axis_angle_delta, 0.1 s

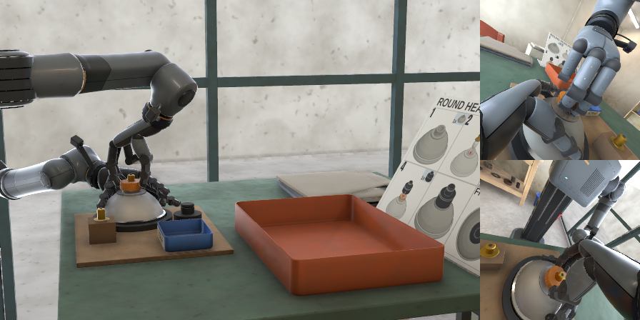R 536 -103 99, 1 2 -100, -87 49 0, 38, tips 17 17 123, 26 72 125, 6 71 124, -13 42 56. L 538 -104 51, 11 -91 -40, -99 -8 -9, 96, tips 21 16 121, 31 -120 117, 6 -109 123, -22 -144 97. Base. Camera 590 -1480 388, 13 98 -18, 99 -13 -1

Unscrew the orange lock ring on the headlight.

right position: -0.1 -0.1 0.0; rotation: -0.02 0.00 1.00 27.5; gripper: 2.3; thumb: 0.3 2.9 -0.7; index: -0.1 -1.3 -0.4; middle: 0.0 -1.2 -0.5; ring: 0.0 0.0 0.0
left position: 0.0 0.1 -0.7; rotation: 0.30 0.95 0.09 1.0; thumb: -0.3 -1.0 0.3; index: 0.0 0.0 0.0; middle: 0.0 1.3 0.2; ring: 0.0 0.0 0.0
base: 0.0 0.0 0.0
